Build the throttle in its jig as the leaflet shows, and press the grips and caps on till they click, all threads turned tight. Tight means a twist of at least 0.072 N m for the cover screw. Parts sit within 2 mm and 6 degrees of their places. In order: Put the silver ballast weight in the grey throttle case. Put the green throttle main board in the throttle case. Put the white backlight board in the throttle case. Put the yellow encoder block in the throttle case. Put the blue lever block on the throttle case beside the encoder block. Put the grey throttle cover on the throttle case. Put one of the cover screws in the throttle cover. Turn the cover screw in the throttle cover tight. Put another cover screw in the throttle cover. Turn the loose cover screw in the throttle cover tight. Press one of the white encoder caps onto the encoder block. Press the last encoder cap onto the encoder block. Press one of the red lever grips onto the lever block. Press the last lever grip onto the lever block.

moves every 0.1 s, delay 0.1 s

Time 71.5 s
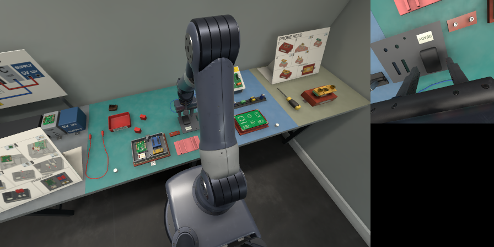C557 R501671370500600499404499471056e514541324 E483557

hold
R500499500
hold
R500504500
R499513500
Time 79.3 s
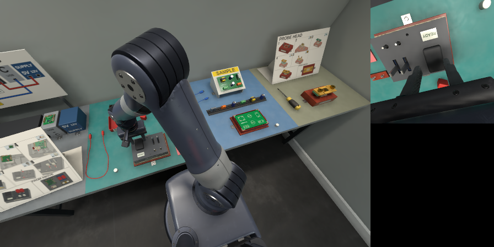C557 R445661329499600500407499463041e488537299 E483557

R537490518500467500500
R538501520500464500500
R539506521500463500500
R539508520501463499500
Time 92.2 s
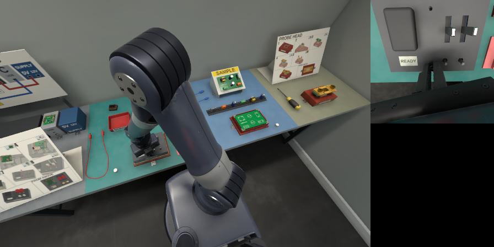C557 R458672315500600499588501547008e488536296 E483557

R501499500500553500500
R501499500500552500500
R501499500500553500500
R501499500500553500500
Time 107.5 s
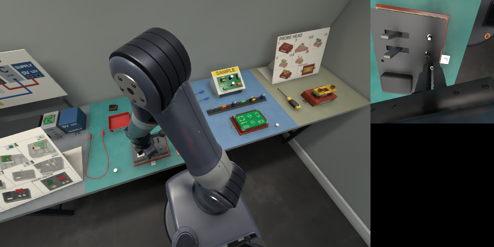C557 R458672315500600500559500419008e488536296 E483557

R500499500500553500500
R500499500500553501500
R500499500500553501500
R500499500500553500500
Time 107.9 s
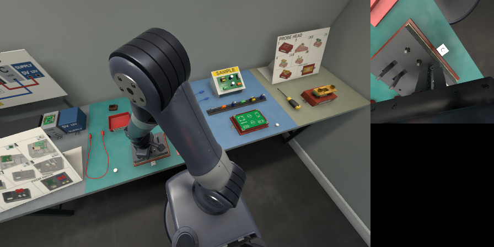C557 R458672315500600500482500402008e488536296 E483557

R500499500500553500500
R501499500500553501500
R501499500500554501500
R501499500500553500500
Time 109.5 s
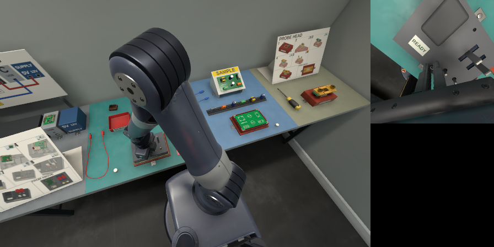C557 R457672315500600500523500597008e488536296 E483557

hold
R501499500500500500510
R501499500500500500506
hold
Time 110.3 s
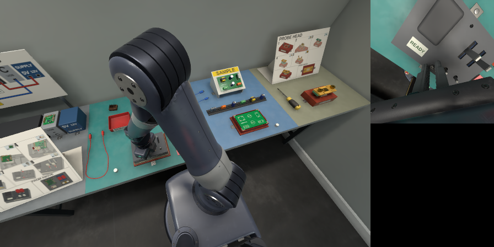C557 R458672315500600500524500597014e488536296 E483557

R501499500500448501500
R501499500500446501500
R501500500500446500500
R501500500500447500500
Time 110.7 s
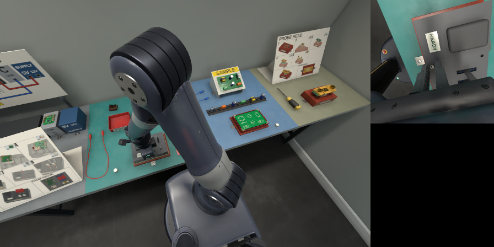C557 R458671315499600500454500589014e489536296 E483557

R501500500500446500500
R501499500500446500500
R501499500500447500500
R501499500500447500500
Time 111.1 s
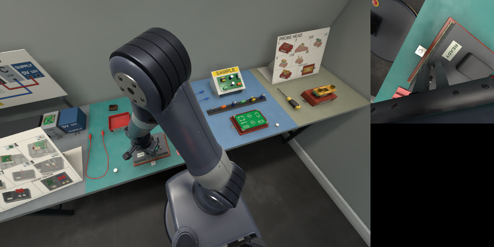C557 R458672315500600500404500527014e489536296 E483557

R501500499500447500500
R501500499500447500500
R501500500500446500500
R501499500500446500500
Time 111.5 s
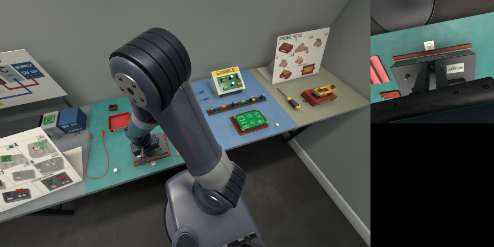C557 R458672315500600500414500450014e489536296 E483557

R501499500500446500500
R501500500500446500500
R501500500500447500500
R501499500500447500500
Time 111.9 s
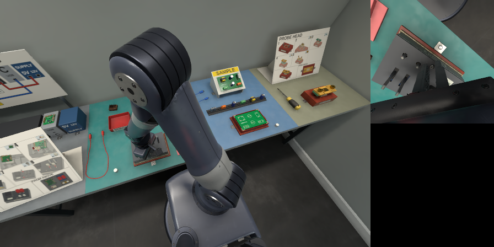C557 R458672315500600500479500402014e489536296 E483557

R501499500500447500500
R501500500500447500500
R501500500500447500500
R501499500500446500500
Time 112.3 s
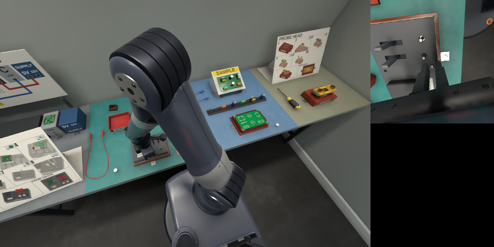C557 R458672315500600500556500417014e488536296 E483557

R501499500502446500500
R500500500505447499500
R501500500507446499500
R501500500507446501500
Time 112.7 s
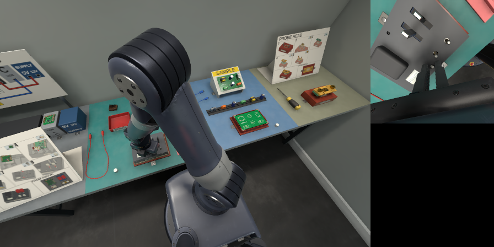C557 R457672315500600503599500484014e488536295 E483557

R501500500506447502500
R501501501505451502486
R501501501503470502500
R500501501501490501500
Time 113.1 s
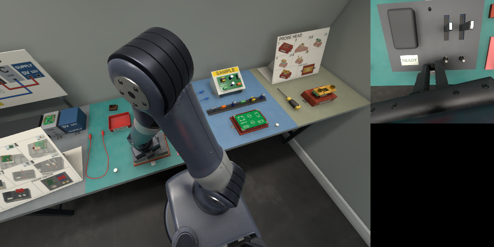C557 R457672315492599510580500560013e490535294 E483557

hold
R499501500500504501500
R499501500500520501500
R500501500500538500500
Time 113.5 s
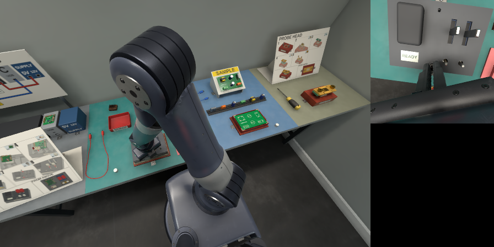C557 R458672315491599510576500565007e490534294 E483557

R500501501500548500500
R500501501500552501500
R500501501500555501500
R501501500500555500500
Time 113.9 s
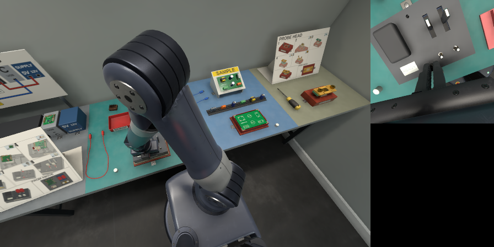C557 R458671315499599514600500506007e488535292 E483557

R501501500500555500500
R501501500500556500500
R502501500500555500500
R502501500500555500500
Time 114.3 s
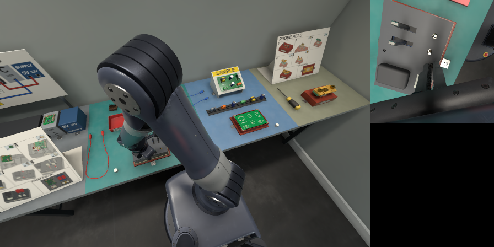C557 R457672315510599510572500431007e485537293 E483557

R502501500500555500500
R502501500500555500500
R502501500500555500500
R502501499500556500500
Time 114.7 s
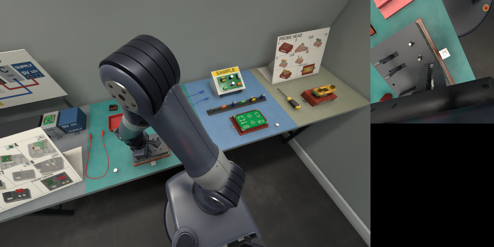C557 R457672315514599500500500400007e484538296 E483557

R502501499500555500500
R502501499499554500500
R501501499499539500500
R501501498500518499500
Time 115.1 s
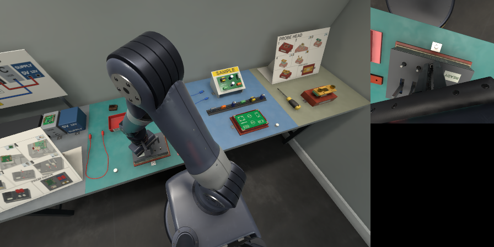C557 R457672315509599490428499431008e486539299 E483557

hold
R501501498499503500500
R501501498499518500500
R501501498499539500500
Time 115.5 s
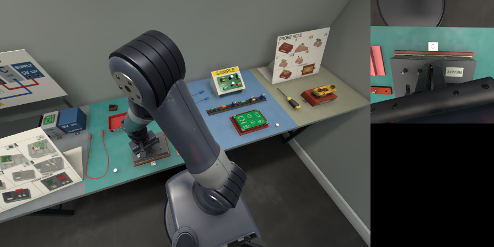C557 R457672315508599489418500443007e486538300 E483557

R501501498499551500500
R501501499500554500500
R501501499500539500500
R501501499499517500500
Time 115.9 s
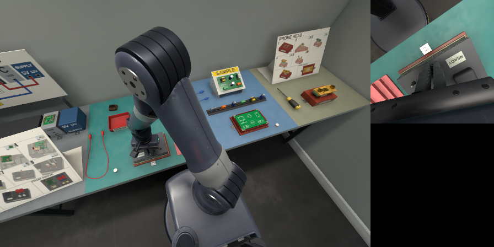C557 R457672315499599486400500506007e489537301 E483557

R500501499499505500500
hold
R500501499500517500500
R500501499500539500500
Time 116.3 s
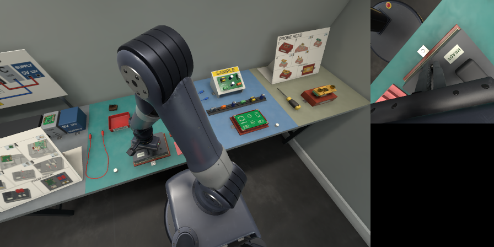C557 R457671315497599486402500520007e489537301 E483557

R500501499499552500500
R500501499499554500500
R500501499500539500500
R501501499500517500500
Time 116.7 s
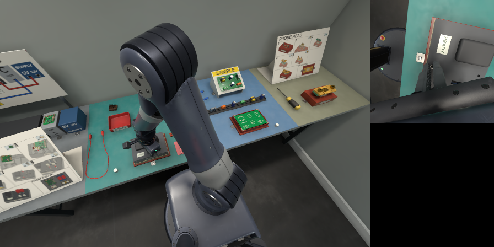C557 R457672315489599491435500576008e491536300 E483557

hold
R501501499499502500500
R501501499499517500500
R501501499499539500500
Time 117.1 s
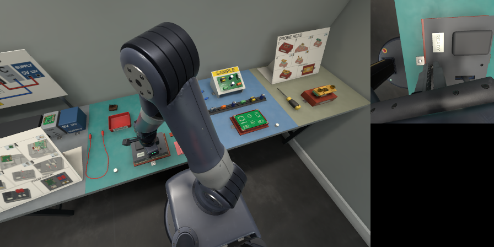C557 R457671315488599493447500585008e492535299 E483557

R500501499500549500500
R500501499500549500500
R500501499499539501500
R500501499499521501500
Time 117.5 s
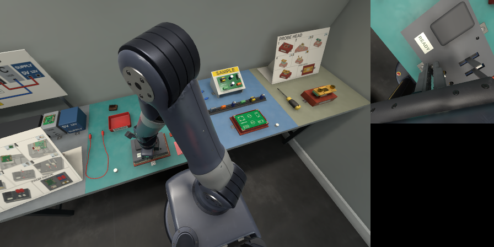C557 R457671315486599502508500600008e492535297 E483557

hold
hold
R501501499500501500510
R501501499500501500506
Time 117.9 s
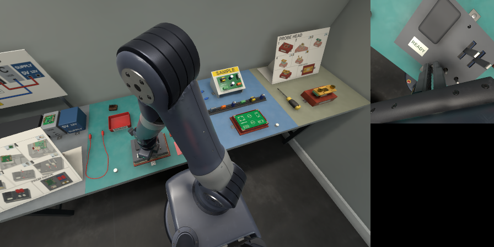C557 R457671315486599504526500597007e492534296 E483557

hold
hold
R500499500
R500486500
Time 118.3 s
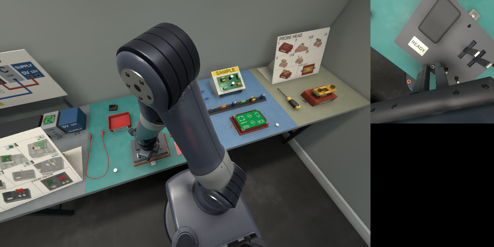C557 R458671315486599504526500597013e492534296 E483557

R501469501500499500500
R505457504501493499500
R509457508501486498505
R514470515502476497500
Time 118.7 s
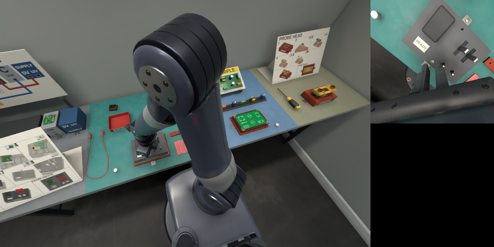C557 R458660316486599504522499598013e502529290 E483557

R518488520503467497500
R520501522503464497500
R520506522504463496500
R520507522504463496500
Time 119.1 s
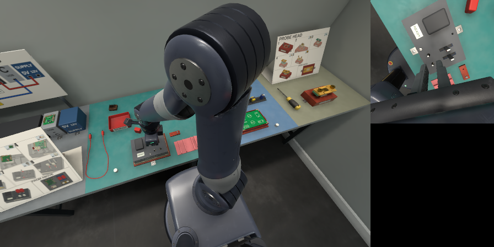C557 R465653323489599502477496597018e510527288 E483557

R520506522503463497500
R521506522502462497500
R520507521502463497500
R520507521502463497500
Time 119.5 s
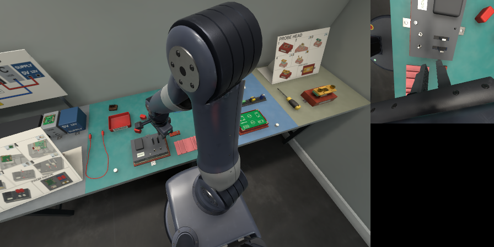C557 R473656333493600501428494569018e510528295 E483557

R520506521502463497500
R520507522501463497500
R520509522501462497500
R519517521501463497500
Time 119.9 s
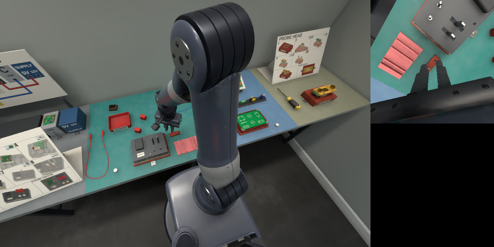C557 R482659343496600500402496520018e510530302 E483557

R518526519500466497500
R513532514500477498500
R507534507501488499500
R502523501501496500500
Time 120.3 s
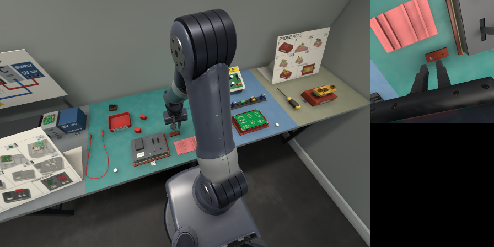C557 R489669351500600499404499472018e508536314 E483557

hold
hold
R501499499500500500500
hold
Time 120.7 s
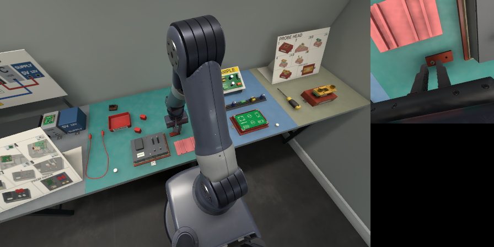C557 R490675351500600500405500469018e506540319 E483557

R500501500
R500508500
R500516500500501500500
R500513500
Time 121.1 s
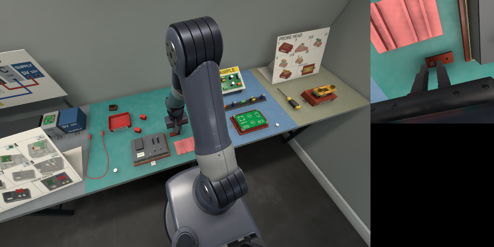C557 R489678351500600500405500469018e505541320 E483557

hold
hold
R501499499500500500482
hold
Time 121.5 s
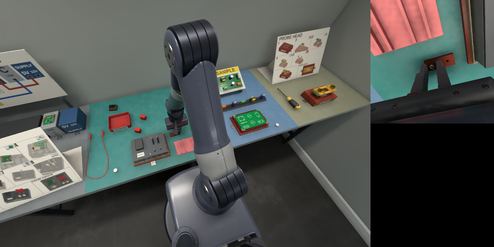C557 R489680351500600500405500470018e504543323 E483557

hold
hold
hold
hold
R501482500
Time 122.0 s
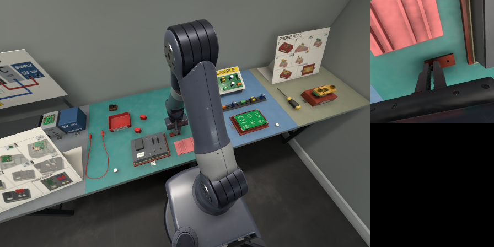C557 R489680351500600500405500470008e504543323 E483557

R500464500500499501500
R498454498500492500500
R495453497500484500500
R490467496500474500500
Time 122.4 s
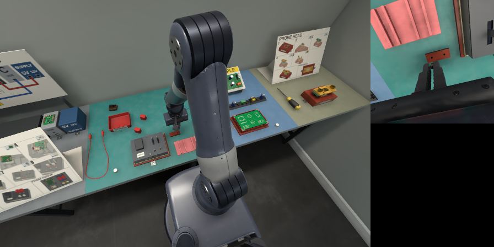C557 R489667351499600500406500465008e508535313 E483557

R486481495500465500500
R485492495500462500500
R485496494500461500500
R485497494500461500500
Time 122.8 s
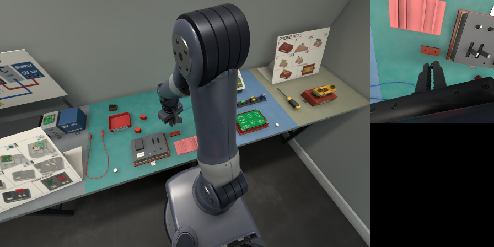C557 R483657349499600500433500426008e510531304 E483557

R485497495500461500500
R485497495500462500500
R485497495500462500500
R486497494500462500500
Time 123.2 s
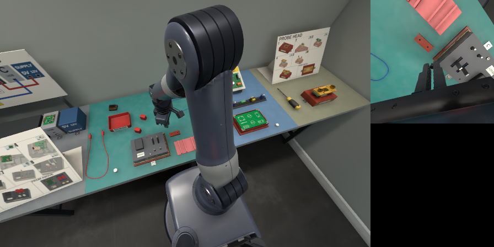C557 R476656347500600500486500401008e507531303 E483557

R486497494500462500500
R485497495500462500500
R485497495500462500500
R485497494500461501500
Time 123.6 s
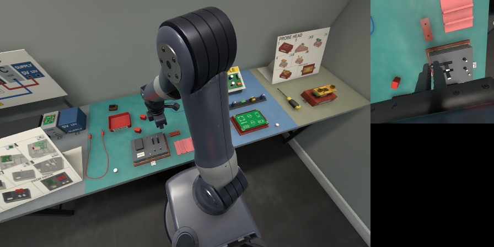C557 R470655344500600500543500410008e504532302 E483557

R486497494500462501500
R486497495500462500500
R486497495500462500500
R485497494500462500500
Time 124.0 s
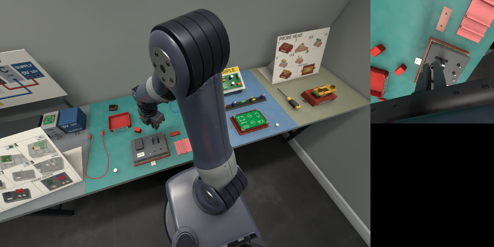C557 R463654342500600500586500449008e502532301 E483557

R485497495500462500500
R486498495500461500500
R486500495500461501500
R486509494500462501500
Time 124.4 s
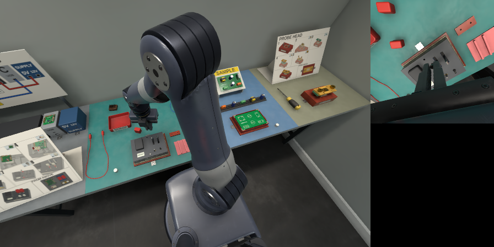C557 R456653340500600500600500506008e499533300 E483557

R487520495500465500500
R491529497500477500500
R496533499500490501500
R500521499500497501500
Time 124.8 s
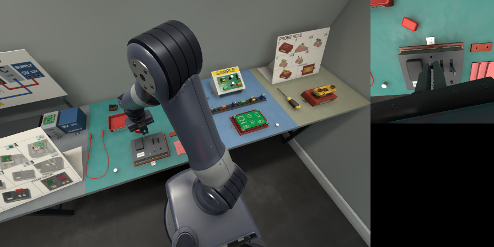C557 R450661338500600500586500552008e492537303 E483557

R501506499
hold
R501499500500500500500
R501500500
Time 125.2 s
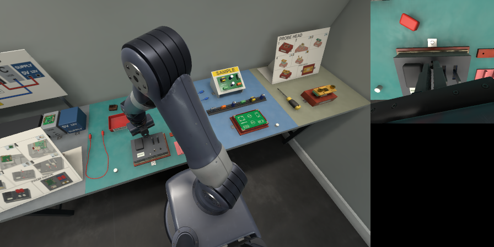C557 R450666338499600500584501554008e489539305 E483557

R501505500
R500510500
R500511500
R501509500
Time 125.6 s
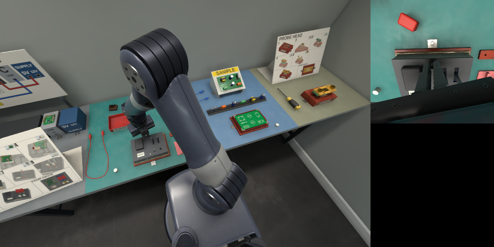C557 R450670338500600499584501554008e488541307 E483557

hold
hold
R501501499500522500500
R501501499500545500500
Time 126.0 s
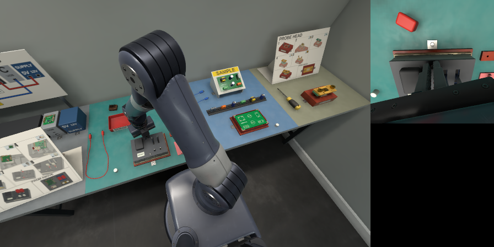C557 R450671338499600500586501551008e486542308 E483557

R501501499500553500500
R500501499500554500500
R500501499500554500500
R500500499499554500500
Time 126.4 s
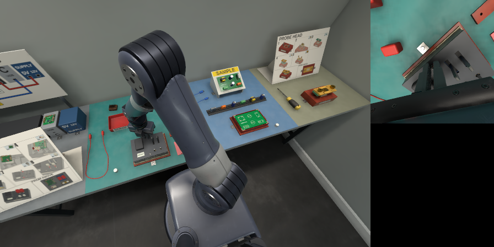C557 R450671338500600500597500474008e486542307 E483557

R500500499499554500500
R500500499500554500500
R500500499500554501500
R500500499500554501500
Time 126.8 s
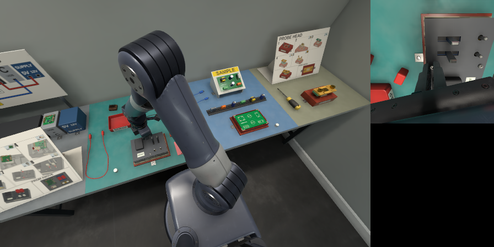C557 R450671338500600500548500412008e486542307 E483557

R500500499500554500500
R500500500500554500500
R500500500500554501500
R500500500500554501500
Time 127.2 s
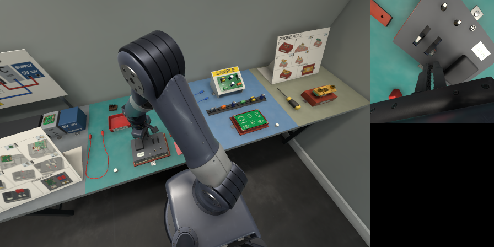C557 R450671338500600500469500405008e486542307 E483557

R500500500500555501500
R500500500500553501500
R500500500500553501500
R500500500500553500500
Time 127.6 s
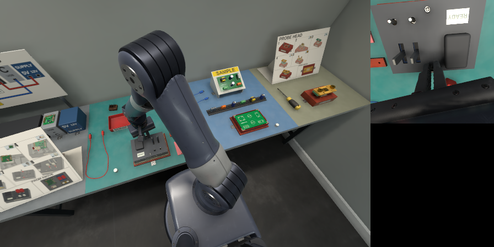C557 R450671338500600500409500459008e486542308 E483557

R500500500500552500500
R500500500500553501500
R500500500500553501500
R500500500500553500500
